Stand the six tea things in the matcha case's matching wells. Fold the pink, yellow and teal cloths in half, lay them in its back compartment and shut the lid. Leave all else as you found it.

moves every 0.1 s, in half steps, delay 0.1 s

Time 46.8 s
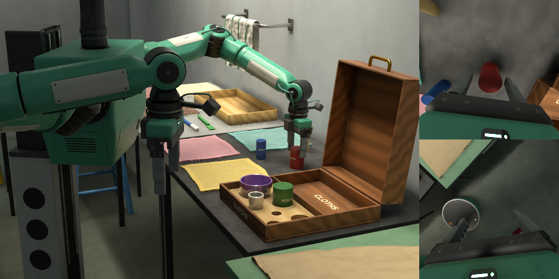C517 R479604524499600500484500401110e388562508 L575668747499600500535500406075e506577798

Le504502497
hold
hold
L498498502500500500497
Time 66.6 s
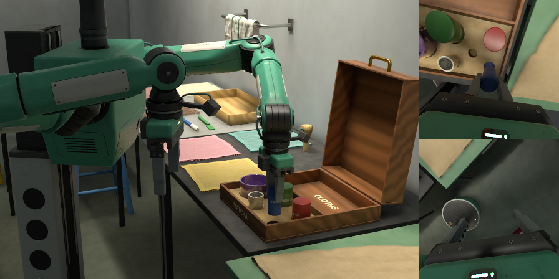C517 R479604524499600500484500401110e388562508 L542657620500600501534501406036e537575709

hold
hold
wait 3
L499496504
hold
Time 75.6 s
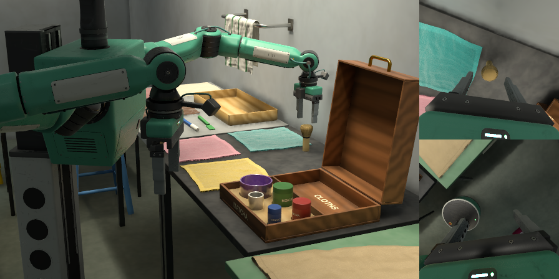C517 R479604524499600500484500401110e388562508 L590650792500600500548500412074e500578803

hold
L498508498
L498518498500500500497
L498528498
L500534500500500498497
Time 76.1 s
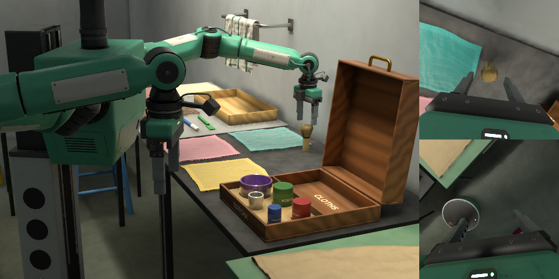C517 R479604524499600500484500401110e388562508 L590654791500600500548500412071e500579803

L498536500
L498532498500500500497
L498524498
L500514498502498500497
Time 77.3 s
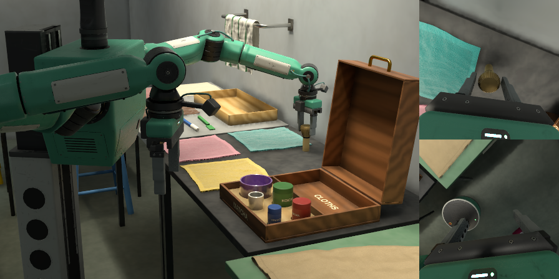C517 R479604524499600500484500401110e388562508 L590662791500600500548500412056e502582802

L498498498500500498497
hold
L498496500500500500497
hold
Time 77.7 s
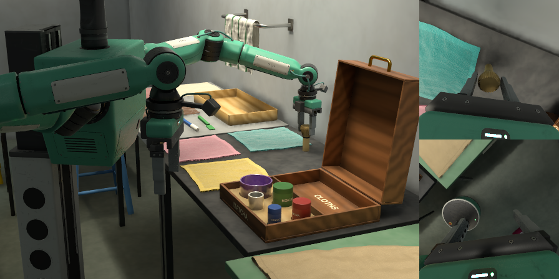C517 R479604524499600500484500401110e388562508 L590662791500600500548500412050e501581802

L498498500500500500497
hold
L498498500500500500497
hold
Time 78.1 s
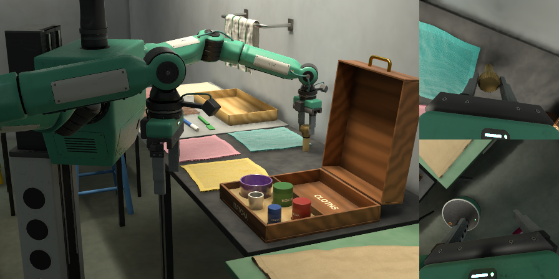C517 R479604524499600500484500401110e388562508 L590662791500600500548500412045e501581802

L498498500500500500497
hold
L498498500
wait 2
L498476498
L495450497
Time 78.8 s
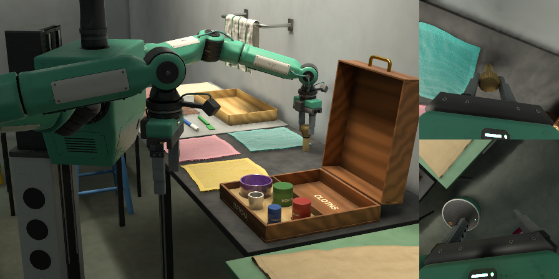C517 R479604524499600500484500401110e388562508 L590662791500600500548500412044e501581802

L493424493
L490412490500502500500
L488412476
L483422458
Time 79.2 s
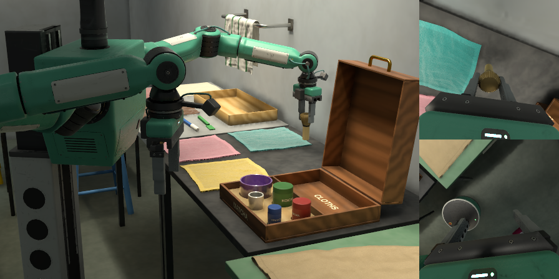C517 R479604524499600500484500401110e388562508 L589646789500600500548500412044e498576804

L475450435e496476501
L468476418
L466490408
L466494408
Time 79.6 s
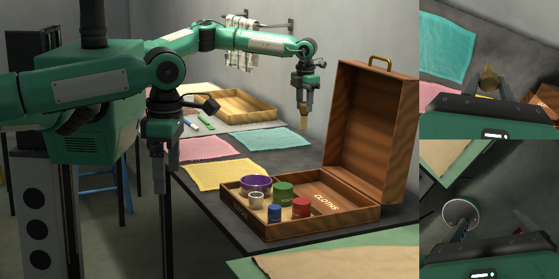C517 R479604524499600500484500401110e389562508 L584637774500600500548500412044e496573805

L468494408
L468494408
L466494406e519484482
L466494408
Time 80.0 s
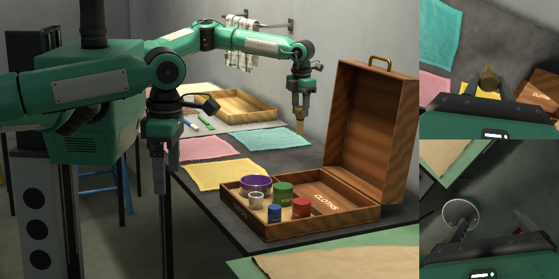C517 R479604524499600500484500401110e389562508 L578636754500600500548500412044e499571803

L466494408
L466494410
L466494408
L468494408
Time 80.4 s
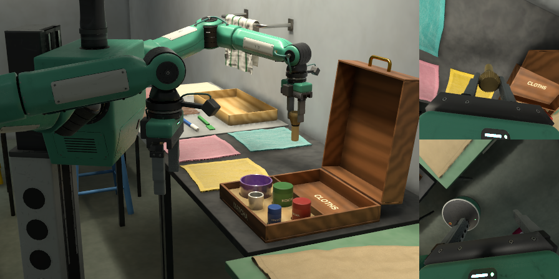C517 R479604524499600500484500401110e389562508 L571635735500600500548500412044e504569798

L468494408e538480459
L468494410
L470496408
L472498407
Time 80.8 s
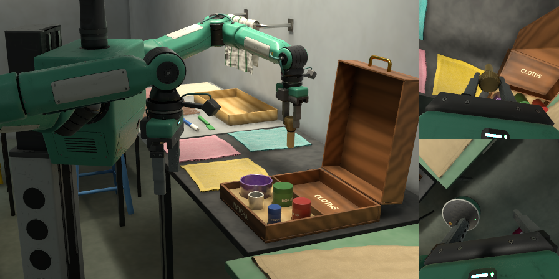C517 R479604524499600500484500401110e389562508 L564634712501600500548500412044e512565789

L474498407
L474498407e544486436
L474500407e543484430
L476498405
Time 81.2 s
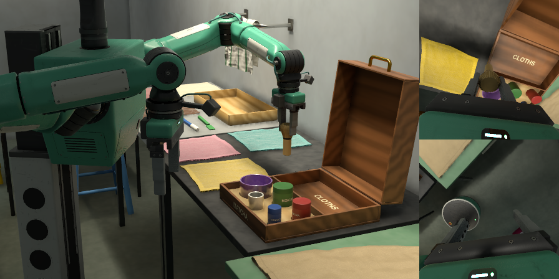C517 R479604524499600500484500401110e388562508 L559634695500600500548500412044e521562776

L476498407
L476498407
L476498409
L474498407e530490414
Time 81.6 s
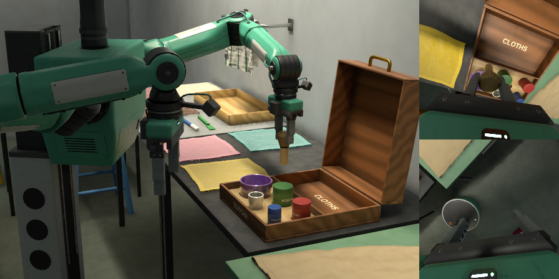C517 R479604524499600500484500401110e388562508 L555634674501600500548500412044e529561760

L474498409e526490412
L476498407500500500500e523496411
L476500409e520502413
L477502411e516504414
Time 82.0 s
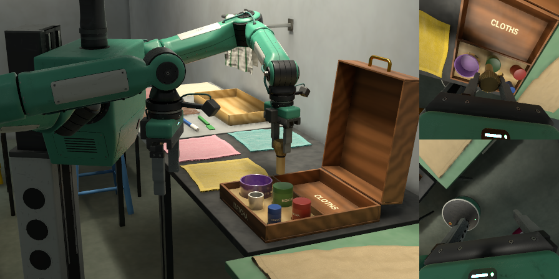C517 R479604523499600500484500401110e388562508 L550634654500600501548501412044e534560741

L478522421e513514421
L483544434e512526429
L490562465e511536456
L496568490e509538480
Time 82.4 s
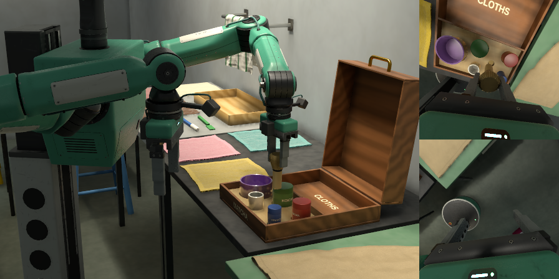C517 R479604523499600500484500401110e388562508 L546641637500600501548501412044e537564727

L499558504e507534491
L499540504e504522497
L498520502
hold
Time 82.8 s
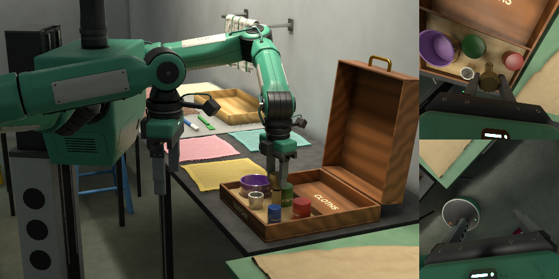C517 R479604524499600500484500401110e388562508 L546652637500600500548500412044e538569726

hold
hold
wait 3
L499498504
hold
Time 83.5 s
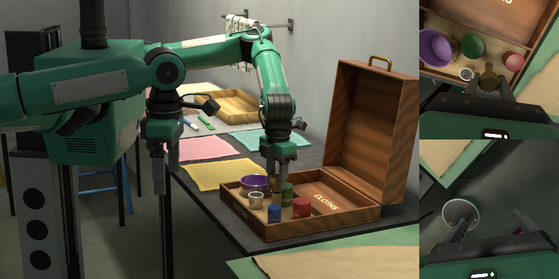C517 R479604524499600500484500401110e388562508 L546652637500600500548500412044e538569726

hold
hold
L500500502
L500504502
L500508502
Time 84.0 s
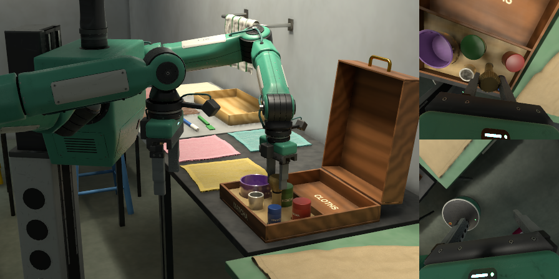C517 R479604524499600500484500401110e388562508 L546653637500600500548500412044e538569726

L500510502
L500510500
L498510500
L498510502
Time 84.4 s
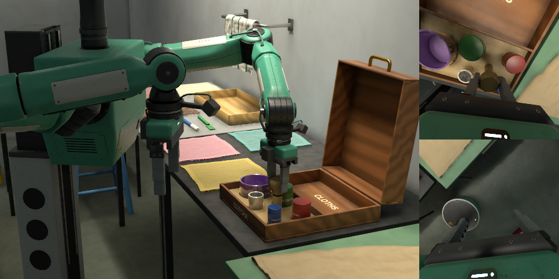C517 R479604524499600500484500401110e388562508 L546655637500600500548500412044e538571725

L498510502
L498510502
L498510502
L498510502
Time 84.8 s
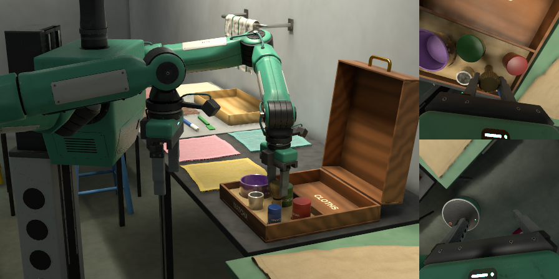C517 R479604524499600500484500401110e388562508 L546658637500600501548500412044e538572725

L498510502
L498510502
L498510500
L498508500
